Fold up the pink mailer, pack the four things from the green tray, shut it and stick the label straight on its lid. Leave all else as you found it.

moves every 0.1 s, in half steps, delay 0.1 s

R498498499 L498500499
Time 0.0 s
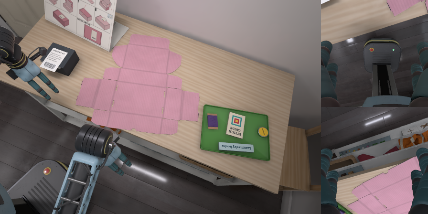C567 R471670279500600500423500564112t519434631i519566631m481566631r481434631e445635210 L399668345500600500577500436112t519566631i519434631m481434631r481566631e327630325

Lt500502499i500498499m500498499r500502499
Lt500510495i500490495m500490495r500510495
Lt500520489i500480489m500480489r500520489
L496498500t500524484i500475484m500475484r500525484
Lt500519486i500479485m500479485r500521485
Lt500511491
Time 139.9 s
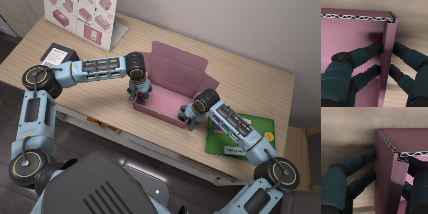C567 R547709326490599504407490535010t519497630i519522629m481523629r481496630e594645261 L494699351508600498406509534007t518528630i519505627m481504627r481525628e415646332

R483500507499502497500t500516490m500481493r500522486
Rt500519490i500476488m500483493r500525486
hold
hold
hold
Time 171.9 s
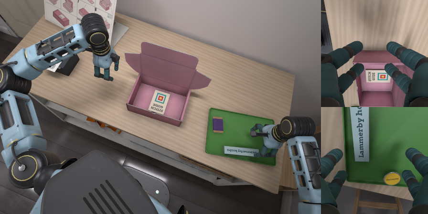C567 R614691297500600500505500600086t518449631i519551631m481551631r481449631e607638220 L462667359500600500530500595031t518524631i519476631m481476631r481524631e397634325

R496516487t500511500i500489500m500489500r500511500
R496518487500504500500i500491500m500490500r500510500
R496518487t500505500i500496500m500496500r500504500
R496518487i500496500m500496500r500505500
R496518487500502500500i500496499m500496499r500504499
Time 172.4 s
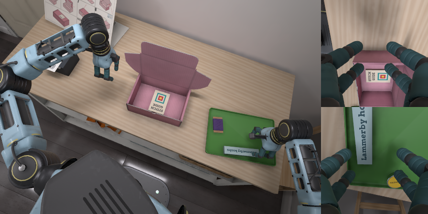C567 R614694295500600500506500600060t518462631i519538632m481538631r481463631e607639218 L462667359500600500530500595031t518524631i519476631m481476631r481524631e397634325

R496520487500504500500t500506499i500490499m500490499r500510499
R496518487t500502500i500497500m500497500r500503500
R497518487t501500500i500501500m500501500r500499500
R498512490500502500500t500498500
R498506495
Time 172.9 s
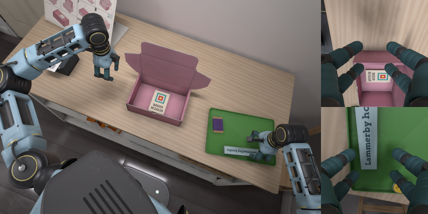C567 R613698292500600500508500600049t519467631i519532631m481532631r481468631e607639215 L462667359500600500530500595031t518524631i519476631m481476631r481524631e397634325

hold
hold
R497514501487500500500
R496530503477500502500
R498544504477500502500
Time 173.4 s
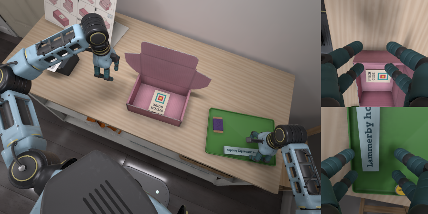C567 R613700292500600497509503600053t518465631i519535631m481535631r481466631e607640216 L462667359500600500530500595031t518524631i519476631m481476631r481524631e397634325

R499546502486500502500e501506537
R498540499e501502521
R499530497
R499518497
hold
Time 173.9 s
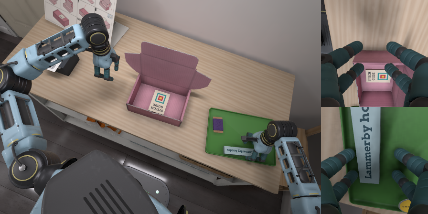C567 R613708292499599488509512599053t518465631i519535631m481535631r481466631e607641223 L462667359500600500530500595031t518524631i519476631m481476631r481524631e397634325

hold
hold
R500504500503500499500t500505500i500495500m500495500r500505500
R498506504507500499500
R499506506t500505500
R499504506t500504500i500495500m500495500r500504500
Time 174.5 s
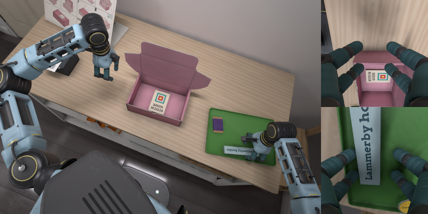C567 R613709293500600491509509599048t518468631i519532631m481532631r481468631e607641222 L462667359500600500530500595031t518524631i519476631m481476631r481524631e397634326

R499504506498500499500t500504500i500495500m500495500r500505500
Rt500509498i500487497m500487497r500514497
Rt500515496i500479494m500478494r500522493
Rt500499501i500501501m500501501r500498501
Rt500495502i500507503m500505502r500493502
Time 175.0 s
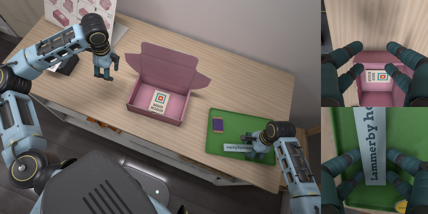C567 R613709294500600492509508599029t518476630i519522629m481524630r481478630e607641223 L462667359500600500530500595031t518524631i519476631m481476631r481524631e397634326

Ri500508503r500492502
R499502497i500508502m500505502
Rt500496500i500511502m500509501r500495500
R499500497504500500500i500514501m500511501
R500496496509500500500i500514501m500511501
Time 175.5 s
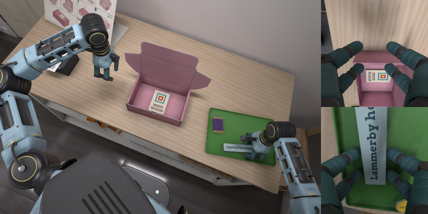C567 R613709294500600492509508599038t518471632i519525631m481526631r481471631e607641223 L462667359500600500530500595031t518524631i519476631m481476631r481524631e397634326

R499500493513500500500i500513500m500509500
R499502493513500500500
R496502494512500499500i500499500m500498500
Ri500494500m500495500
Ri500493500
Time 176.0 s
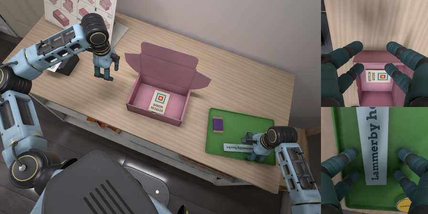C567 R613709293500600499509501600055t518468632i519539631m481537631r481468631e607641218 L462667359500600500530500595031t518524631i519476631m481476631r481524631e397634326

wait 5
R501502498
hold
hold
Rt500505500i500495500m500494500r500505500
hold
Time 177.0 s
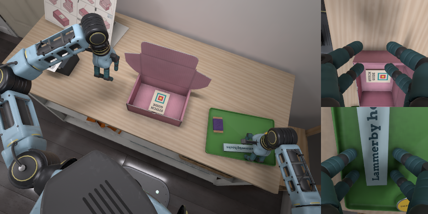C567 R613709293500600500509500600048t519468631i519533631m481532632r481468631e607641217 L462667359500600500530500595031t518524631i519476631m481476631r481524631e397634326

Rt500505500i500495500r500505500
Rt500506500i500494500m500494500r500506500
Rt500506500i500494500m500494500r500506500
Rt500506500i500494500m500494500r500506500
Rt500506500i500494500m500494500r500506500
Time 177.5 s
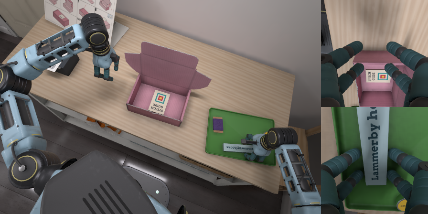C567 R613709293500600500509500600035t519475631i519525631m481526632r481475631e607641217 L462667359500600500530500595031t518524631i519476631m481476631r481524631e397634326

Rt500501499i500499499m500498499r500501499
Rt500504499i500494498m500493498r500506498
Rt500507497i500488496m500487496r500511496
R499500497t500510497i500485495m500485495r500515495
R499494497i500486496r500514496
R499482497
R498466499
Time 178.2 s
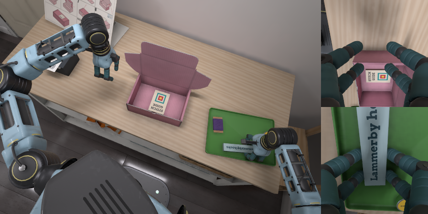C567 R613709293500600500509500600028t519478631i519522631m481523631r481478631e607641217 L462667359500600500530500595031t518524631i519476631m481476631r481524631e397634326

R498452499
R498442499
R498438499
R498452499
R498472499
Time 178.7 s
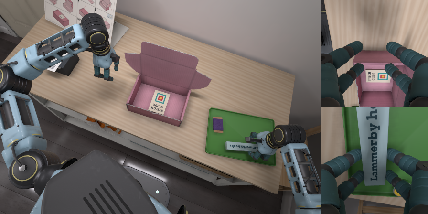C567 R613699293500600501509499600028t519478631i519522631m481523631r481478631e607640216 L462667359500600500530500595031t518524631i519476631m481476631r481524631e397634326

hold
hold
hold
R474472511500502500500
R448450527500504500500
R415444547500506500500
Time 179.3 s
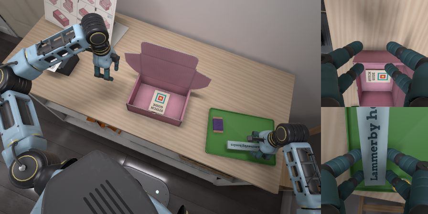C567 R613696293500600500509500600028t519478631i519522631m481523631r481478631e607639216 L462667359500600500530500595031t518524631i519476631m481476631r481524631e397634325

R395460561500508500500
R383474570500508500500e495488589
R377480574500508500500e490482594
R377482574500508500500
R375484573500510500500
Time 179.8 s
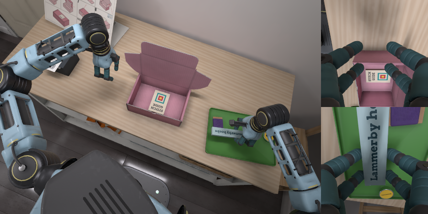C567 R593688305501600500514500599028t519478631i519522631m481523631r481478631e607637230 L462667359500600500530500595031t518524631i519476631m481476631r481524631e397634326

R377484574502510501500
R377484574502508501500
R377484574501508503500
R377486574501508503500e440486609
R377490574502508501500
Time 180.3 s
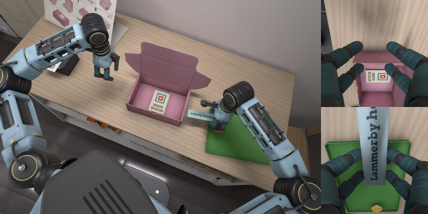C567 R568685321501600500520500598028t519478631i519522631m481523631r481478631e600634252 L462667359500600500530500595031t518524631i519476631m481476631r481524631e397634325

R376494576502508501500
R377496574502508501500
R377498574502510501500
R377500574502510501500
R382506572502508501500e392502575
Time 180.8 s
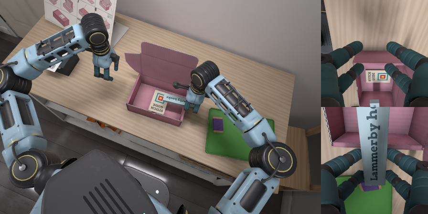C567 R543684336501600499526501596028t519478631i519522631m481523631r481478631e584633272 L462667359500600500530500595031t518524631i519476631m481476631r481524631e397634325

R405530557502506501500e408508556
R434556540
R465582520
R486592509
R497590501
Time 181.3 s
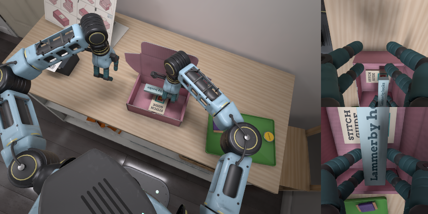C567 R524691348501600499530501595028t519478631i519522631m481523631r481478631e567635284 L462667359500600500530500595031t518524631i519476631m481476631r481524631e397634325

R503578499
R502558496
R502540496
R502522496
hold
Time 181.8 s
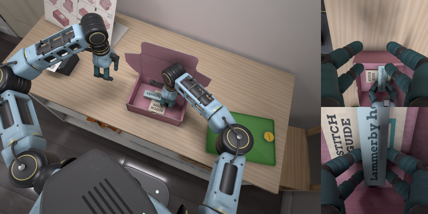C567 R524706348500600499530500595028t519478631i519522631m481523631r481478631e566643284 L462667359500600500530500595031t518524631i519476631m481476631r481524631e397634325

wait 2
Rt500504499i500493498m500493498r500507498
Rt500499500i500499500m500501500r500499500
Rt500498500i500502500m500502500r500498500
Rt500496500i500504500m500504500r500496500
Rt500492500i500509500m500508500r500492500
Rt500491500i500510500r500492500
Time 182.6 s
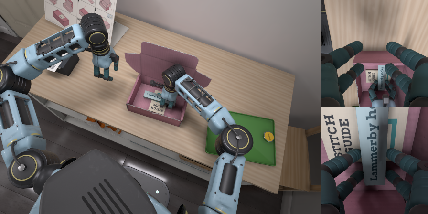C567 R524707348500600500530500595033t519475631i519524631m481525631r481475631e566643284 L462667359500600500530500595031t518524631i519476631m481476631r481524631e397634325

Rt500491500i500511500m500505500r500494500
Ri500509500m500503500
R501492498m500501500r500499500
R501478498t500498500i500503500
R501450498t500502500i500496500m500496499r500504499
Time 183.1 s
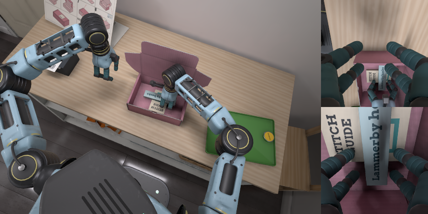C567 R524707348500600500530500595053t519465631i519535631m481531631r481469631e566643284 L462667359500600500530500595031t518524631i519476631m481476631r481524631e397634325

R501414498t500503500i500494500r500504500e503458499 Le502502501
R514394494i500494500e513448493
R535392484t500502500i500496500e528448485
R568414472500498500500i500501501m500503501r500497501e554460469
R598446463r500496500
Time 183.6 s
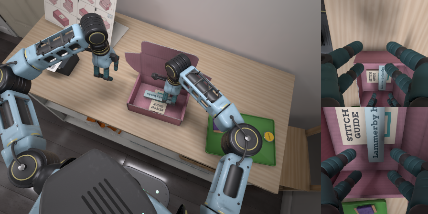C567 R527690347500600500530500595045t519468631i519529631m481528630r481472631e568636283 L462667359501600500530500595031t518524631i519476631m481476631r481524631e397634325

R619472456500496500500i500502500
R628486451r500498500
R632492449500496500500
R632496449498496499500e573498427
R634500450498496499500
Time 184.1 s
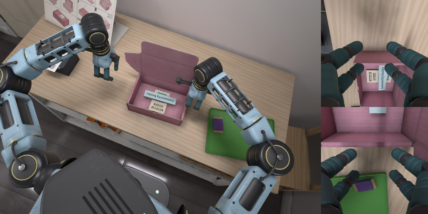C567 R550684339500600501528499596047t519468631i519531631m481531631r481468631e585633272 L462667359500600499530500595031t518524631i519476631m481476631r481524631e397634325

R634504450498496499500
R634508450498496499500
R632510449498496499500
R631510450498496499500
R629512449500496500500e534506434
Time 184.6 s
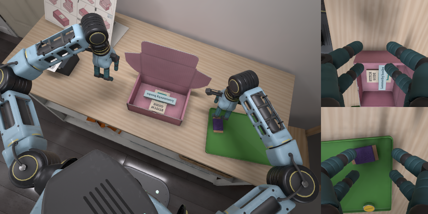C567 R578685329500600501525500597047t519468631i519531631m481531631r481468631e598634256 L462667359500600500530500595031t518524631i519476631m481476631r481524631e397634325

R631512450500496500500e527504442
R631512450501496498500e523502447
R630510452499496497500
R628510451499496497500
R628512451
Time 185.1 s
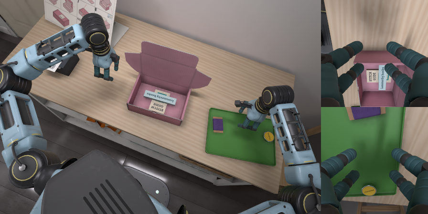C567 R604688319500600501522499598047t519468631i519531631m481531631r481468631e604635243 L462667359500600500530500595031t518524631i519476631m481476631r481524631e397634325

R629512449500496500500
R629512449500496500500
R628510451501496498500
R606508460501496498500
R567504474
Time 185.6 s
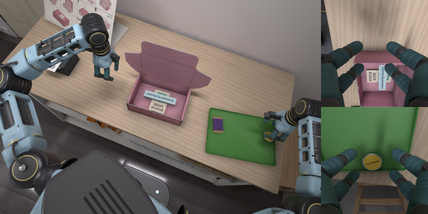C567 R631690310499600501519500598047t519468631i519531631m481531631r481468631e605637237 L462667359500600500530500595031t518524631i519476631m481476631r481524631e397634325

hold
R506498496499500497500
R498498499
hold
hold
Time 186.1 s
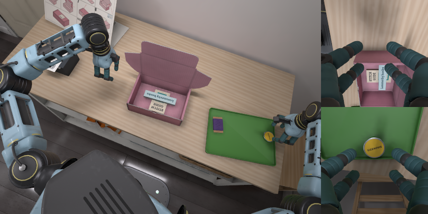C567 R637691308500600500519500598047t519468631i519531631m481531631r481468631e605638237 L462667359500600500530500595031t518524631i519476631m481476631r481524631e397634325

hold
hold
R496498500
hold
hold
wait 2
